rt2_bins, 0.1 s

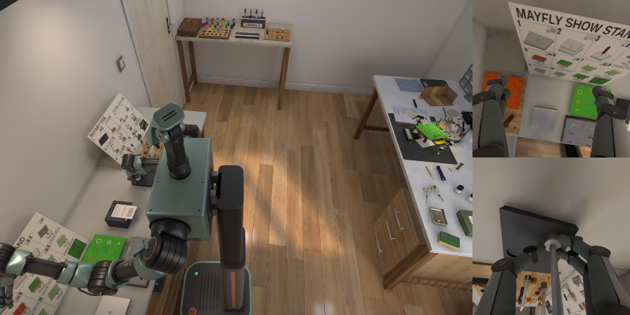R 455 -446 45, 10 -29 -95, 97 23 4, 16, tips 0 -17 145, 12 18 146, -12 13 145. L 655 238 324, 29 0 -96, 0 -100 0, 126, tips 0 75 145, 12 -74 147, -12 -74 147. Base. Camera -131 567 1384, 1 -66 -75, -100 -1 0

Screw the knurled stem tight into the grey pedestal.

0 128 128 128 128 128 86 253 128 128 128 128 128 128 128 128 128 128 128 128 128 128 128 0 128 128 128 128 128 128 128 128 128 128 128 128
